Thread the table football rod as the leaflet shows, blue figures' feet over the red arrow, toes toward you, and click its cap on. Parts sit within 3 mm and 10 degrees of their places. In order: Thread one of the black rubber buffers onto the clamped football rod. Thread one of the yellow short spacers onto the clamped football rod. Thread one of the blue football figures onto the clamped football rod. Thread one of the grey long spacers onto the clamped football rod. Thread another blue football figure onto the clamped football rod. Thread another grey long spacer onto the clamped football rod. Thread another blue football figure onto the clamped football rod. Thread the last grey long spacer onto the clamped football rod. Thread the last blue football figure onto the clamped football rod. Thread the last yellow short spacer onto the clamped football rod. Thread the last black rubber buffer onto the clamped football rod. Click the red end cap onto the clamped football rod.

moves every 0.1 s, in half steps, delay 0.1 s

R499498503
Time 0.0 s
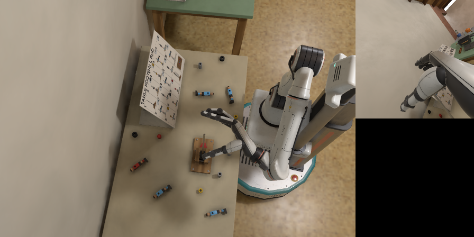C569 R512822356401511502499470595136t521485675i530648677m506649678r482650673l460647646e604784413

Ri499500500m500498500
Ri497500500m500473498r500485502l500497502
R501500502i494500500m501437479r501441491l502469509
Ri493500499m502422446r502416458l509424494
Rm503444439r503429424l511413454
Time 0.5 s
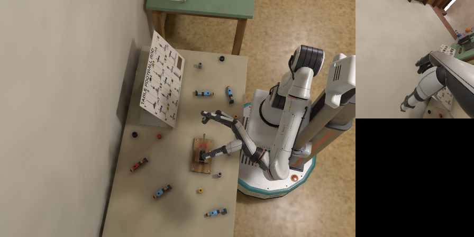C569 R512822356401511502499470595110t521484675i524647677m507585655r483589661l464610655e604784413

Rm502477456r501467433l506445432
Rm501495483r501494465l502484452
Rm500498491r501500492l499503479
Rm500500493r501500498l501502495
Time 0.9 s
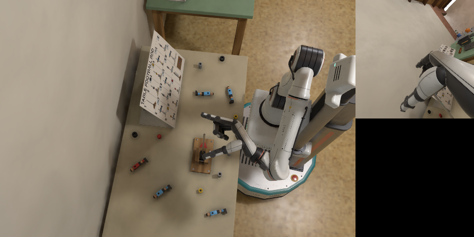C569 R512822356401511502499470595097t521484675i522643678m509562611r485557596l469554590e604784413

R499496503m500500495l501501496
R499488503l501500498e500490500
R499478503l500500498e500476500
R499468503e499464498
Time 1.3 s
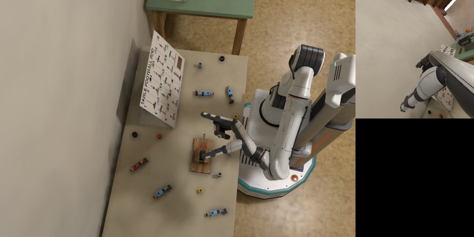C569 R512819356401511502499470595097t521484675i522643678m509562606r486557594l470556585e604782414

R499460503e500460500
R501450502e501458504
R501446502l501500500e501458504
R499452503e501460502
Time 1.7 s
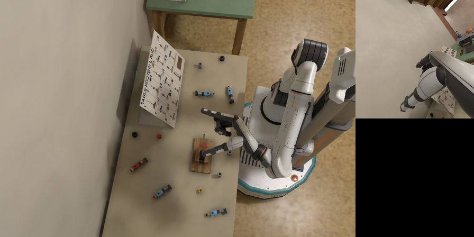C569 R512809356401511502499470595097t521484675i522643678m509562606r486557594l469556585e604773414

R499458503e500460500
R499460503e499460498
R501460502e499460498
R501460502e499460498
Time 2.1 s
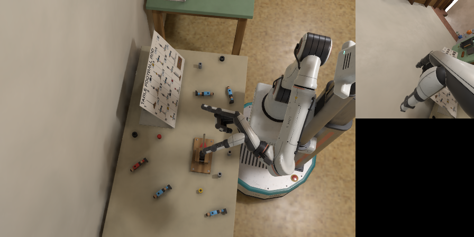C569 R512800356401511502499470595097t521484675i522643678m509562606r486557594l470556585e604764414

R499458503e500460500
R499460503e500460500
R501460504e500460500
R501458502e500460500
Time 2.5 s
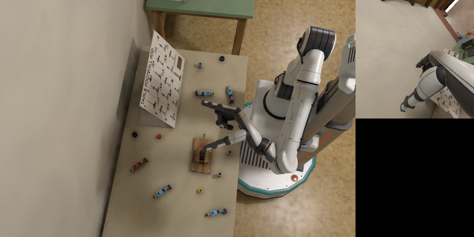C569 R512791356401511502499470595097t521484675i522643678m509562606r486557594l470556585e604755414

R501460502e499460498
R499462503e499460498
R499460503e499460498
R499458503e500460500
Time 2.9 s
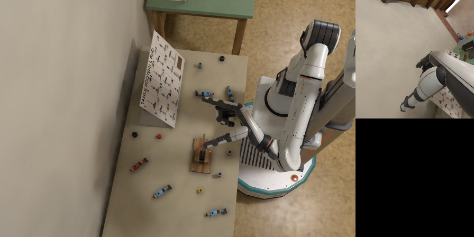C569 R512783356401511502499470595097t521484675i522643678m509562606r486557594l470556585e604746414

R499458503e499458498
R499458503e499458498
R499460503e499458498
R502466503e499460496
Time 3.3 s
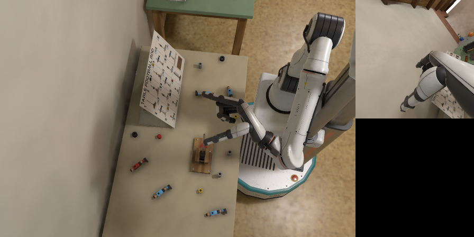C569 R512774356401511502499470595097t521484675i522643678m509562606r486557594l470556585e604737414

R502476503e498466494
R499488503e499482496
hold
hold
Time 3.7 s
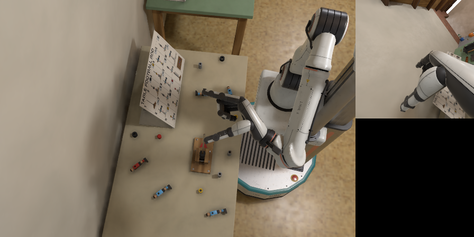C569 R512771356401511502499470595097t521484675i522643678m509562606r486557594l470556585e604733413

hold
hold
B499503500
B497511500
B494522500
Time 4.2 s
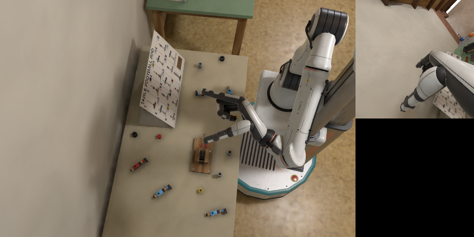C569 R512770355401511502499470595097t521484675i522643678m509562606r486557594l470556585e604733411

B490532500
B487542500
B485550500
B484555500
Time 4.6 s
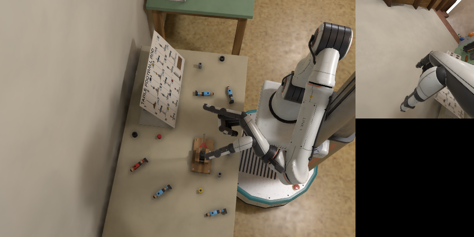C569 R513770336401511502498470595097t521484675i522643678m509562606r486557594l470556585e605733393

B483559500
B482562501
B481563501
B482561500
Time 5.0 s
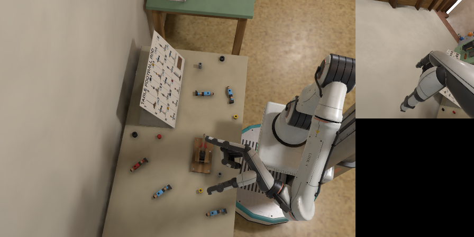C569 R514771308401511502498470595097t521484675i522643678m509562606r486557594l470556585e606733365

B483558500
B484552500
B486545500
B489537500
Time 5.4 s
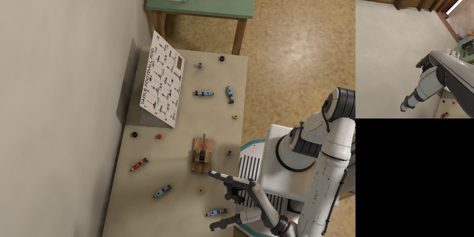C569 R515770284401511502499470595097t521484675i522643678m509562606r486557594l470556585e607733341

B493526500
B496515500
hold
hold
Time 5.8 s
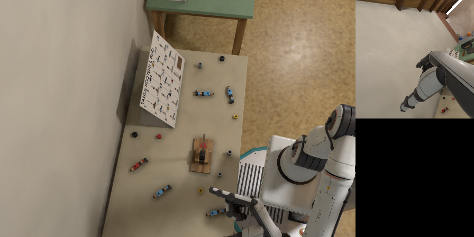C569 R515770276401511502499470595097t521484675i522643678m509562606r486557594l470556585e607733333

hold
hold
R483504504505502497500t500501500i499501500
R464508515510506493500t500506501i499495500
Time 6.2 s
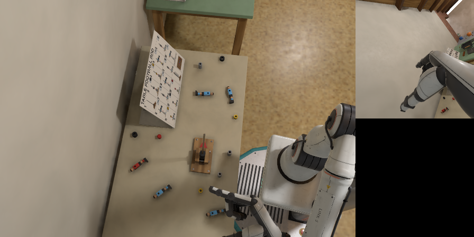C569 R514771277401512503499468595097t521485675i522643678m509562606r486557594l470556585e607733333

R444514524512508489500t500512501i500490500
R429518532517508486500t500515501i500488500
R416526543519510482500t500513501i500489500
R407534555521510478500t500513500i500488500
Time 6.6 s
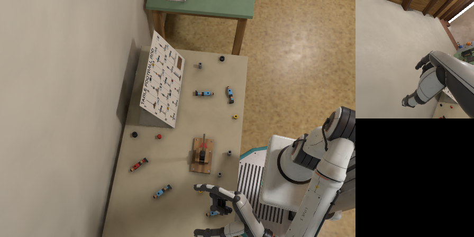C569 R499776284403521512502457590074t522500677i521630678m509562606r486557594l470556585e604733330

R407538562519510475500t500512500i500488500
R410542570516512474500t500511500i500489500
R412546577516510474500t500511500i500488500
R419548580513508474500t500510500i500488500
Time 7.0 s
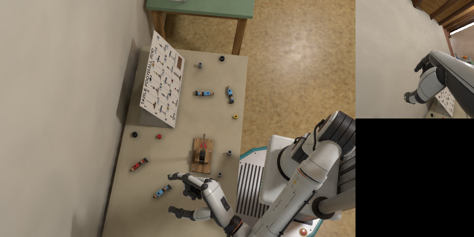C569 R479786299410537523499445584053t522514677i521615678m509562606r486557594l470556585e598734327

R425548585511510473500t500509500i500489500
R430550589509510474500t500510500i500495500
R437552592506508474500t500498500i500499500
R444554595503506476500t500508499i501489498m500500498r500501498l500500498
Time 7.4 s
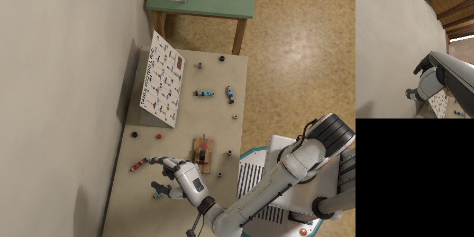C569 R464799319421552532493441580038t522525677i522606678m509562605r486557594l470556585e592735326

R450554600501506477500t500501500i500498500m500501500r500501500l500499500
R456556601500508476500t500505500m500500501l500499500
R462556604500508476500t500509499i500494499m501500500r500500499l501500500
R468556605497506478500t501521496i502480496m500500496r500500496l501501497
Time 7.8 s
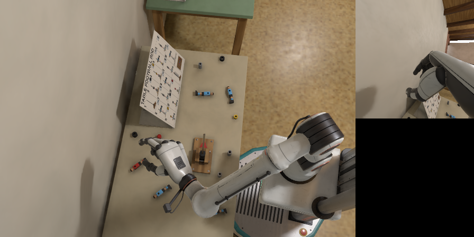C569 R454813341434566536487443581032t522529677i522602678m509562605r486557594l470555584e585736328

R474558607495506479500t499500500i499502500m500500501r500499500l500501500
R480558611494506480500m499500502r500500501l500500501
R487558611494506480500t499489502m500500503
R493556609492506481500
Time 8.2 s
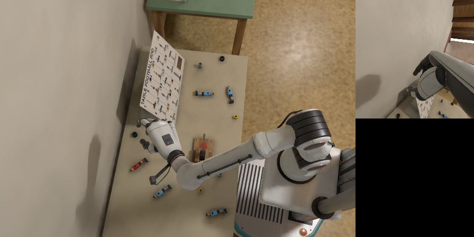C569 R450827364447577534481449584031t521530676i521603678m509562606r486557593l470556584e578738333

R499558612490506482500
R503558614490506485500
R511556614488506486500
R517554612486504487500
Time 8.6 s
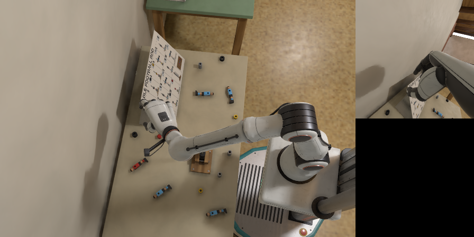C569 R450841388458586529479460589032t521530676i521604678m509562606r486557593l470555584e573740339

R523556615485504489500
R528556614484506491500
R533552611485506493500
R539552614484506494500
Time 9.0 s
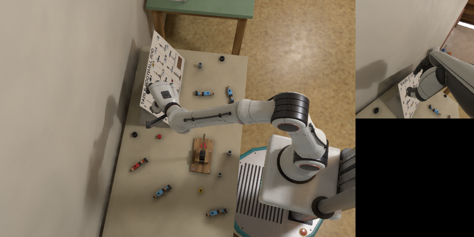C569 R456854412466592519479473594032t521530676i521604678m509562606r486557593l470555584e569742349

R546548609483506497500
R550546609484506499500
R556544610484504501500
R562542608483504504500
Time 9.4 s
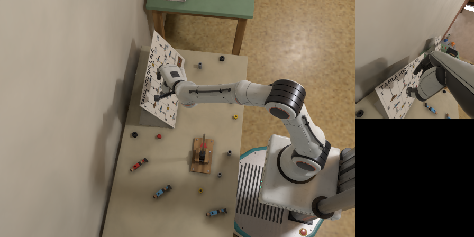C569 R467865435468595507482487597032t521530676i521604678m509562606r486557593l470555584e569745361

R567538604485506506500
R571534604485508506500
R578532602486506507500
R584528600488506511500
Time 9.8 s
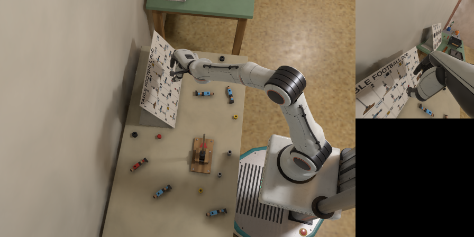C569 R482874457464593496486499599032t521530676i521604678m509562606r486557593l470555584e572749374

R581518590491506511500
R577512580492506513500
R582510580493508515500
R591508583496508515500
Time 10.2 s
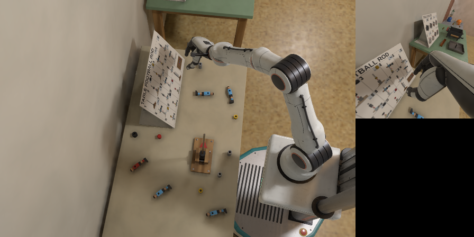C569 R500879475454588490490506599032t521530676i521604678m509562606r486557593l470555584e578752385

R601504583497508517500
R605502578497508517500
R609500573500508517500
R611500567502508518500
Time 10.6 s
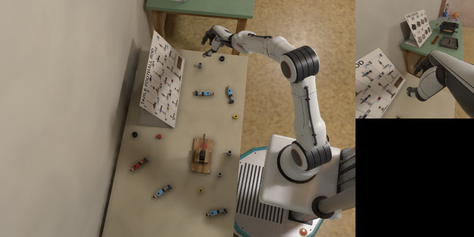C569 R522880492443581491494507600032t521530676i521604678m509562606r486557593l470555584e589756395

R612496561502508518500
R612494554504508517500
R604494545506508515500
R592494534506508513500
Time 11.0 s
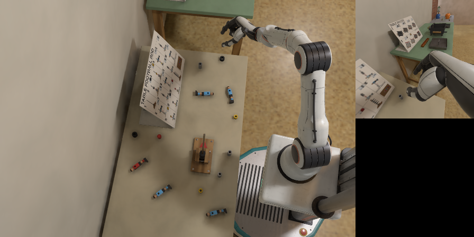C569 R545879504432574496499504600032t521530676i521604678m509562606r486557593l470555584e601760402

R573494525507506510500
R555494516505504507500
R532498507502502503500
R512498504501502502500
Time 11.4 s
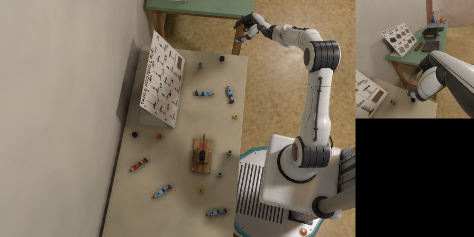C569 R558878509428570501502500600032t521530676i521604678m509562606r486557593l470555584e608761404

R502498499
hold
hold
hold
hold
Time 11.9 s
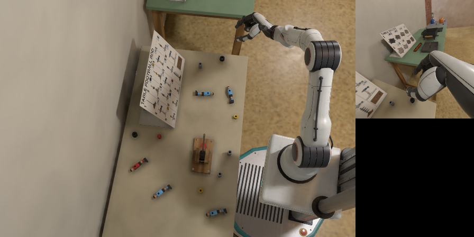C569 R558878509428570502502500600032t521530676i521604678m509562606r486557593l470555584e608761404

R498496497
hold
hold
R501502497t500501500
R501516497t500505500i500495500
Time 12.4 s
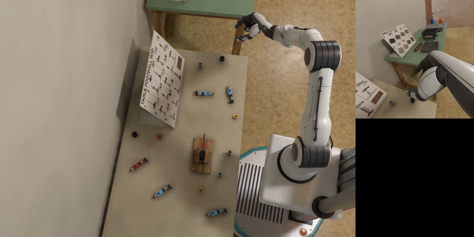C569 R558878509428570502502500600032t521530676i521604678m509562606r486557593l470555584e608761404

R501534497
R499556498t501500500i500499500
R500576500t501509499i501492499m500500498r500500499l500500499
R504598499501500502500t500501500i500498500m499500500r500500501l501500500
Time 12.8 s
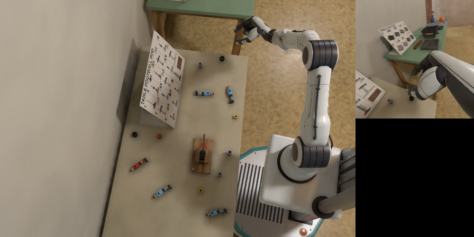C569 R558890509428570501502500600026t522534676i522600678m509562605r486557593l470556584e608769410

R506610498t500508499i501491499m500500499r500500499l501500499
R505614497t499496501i499502501m500500501r500500501l500500501
R499606496i499502500
R495590496l500500501
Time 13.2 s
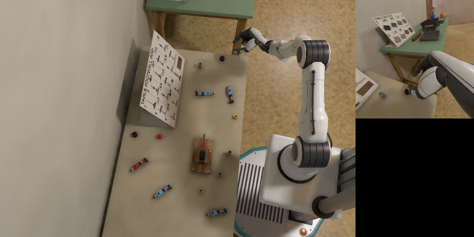C569 R558914508428569500501500600022t521536677i522597678m509561605r486557594l469555585e609786420

R492576496502500499500
R491556497
R489538498
R493518497
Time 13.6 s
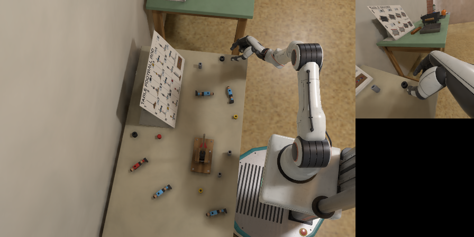C569 R556927508428569500500500600024t521534677i521598678m509562605r486557594l470555585e607797423

hold
hold
hold
R486500500
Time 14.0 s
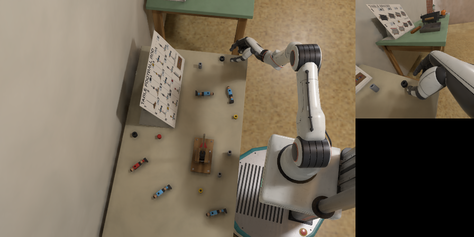C569 R556928508428569501501500600024t521534677i521598678m509562605r486557594l470555585e607797424

R471504500
R460508498
R458510500
R463516499
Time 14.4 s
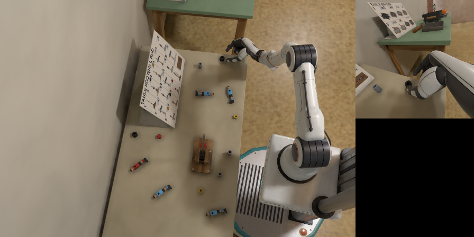C569 R549930508428569501501500600025t521534677i521598678m509562605r486557594l470555585e602799424

R470518499
R483516500
R492512498
hold
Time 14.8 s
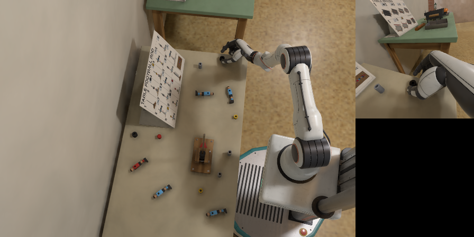C569 R544934508428570501501500600025t521534677i521598678m509562605r486557594l470555585e599803425

hold
R500498500
hold
hold
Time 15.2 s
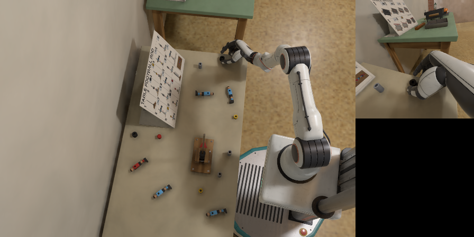C569 R544934508428570501501500600025t521534677i521598678m509562605r486557594l470555585e599803425

R502500499
R501502497
R501504497
R501504497
R501506497
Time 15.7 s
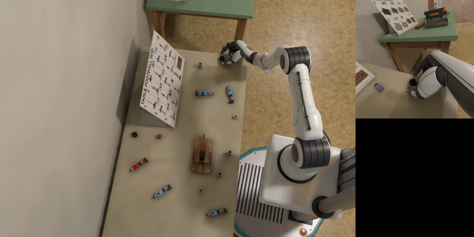C569 R544935508428570501501500600025t521534677i521598678m509562605r486557594l470555585e599804425

R501506497
R501498497
hold
hold
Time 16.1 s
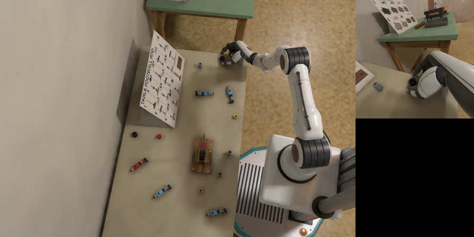C569 R544936508428569501501500600024t522534677i521598678m509562605r486557594l470555585e599804425

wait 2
R500498500t500500499
Rt500504499i500499500
R501496497t500507500i500496500
R502496496t500504500
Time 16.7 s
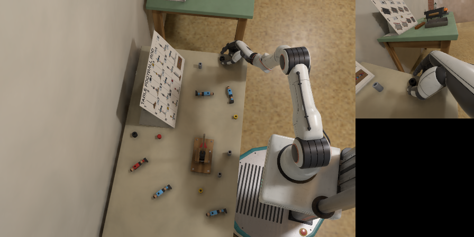C569 R544936508428570501501500600021t522537676i522597678m509561605r486557594l470555585e599804425

Rt500503500i500496500
R502496499t500504500i500496500
Ri500496500
Ri500496500
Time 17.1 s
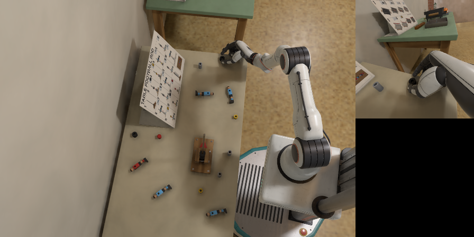C569 R544935508428570501501500600013t522542677i522593678m509561605r486557594l470555585e600804425

Rt500504500i500496500
Ri500495500
Rt500504500i500495500
Rt500502499i500497499
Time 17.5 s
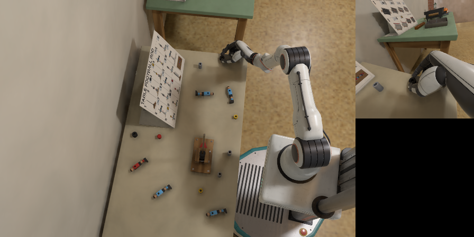C569 R544935508428570501501500600009t522544677i522589679m509561605r486557594l470555585e600804425

Rt500509497i501492497m500500497r500500497l501500497
Rt501515495i502486495m500500495r500500496
Rt501517495i502484495r500500496l501501496
R499486498m500500495r500500496l501501496
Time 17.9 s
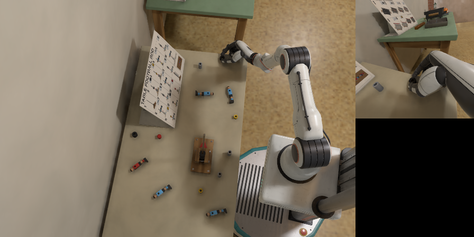C569 R544935508428570501501500600008t522546676i522588677m509562601r486557591l470556582e600804425

R499470496498500501500m500500496r500500496
R496456483500494500500m500500496r500500496l501501497
R493450466500484500500m500500496r500501496l500501497
R487440443500480500500t501517495m500500496r500501496l500501497
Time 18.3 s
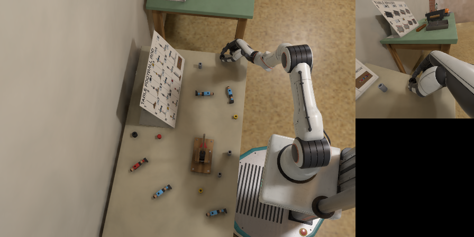C569 R543927504428569497496500600008t522545676i522587677m509562596r486557586l470557577e600796423

R485430425500478500500m500500496r500501496l500501497
R480426414498476501500m500500496r499501496l500501497
R478426408498476501500
R476426405498476501500m500501497r499502498l500501498
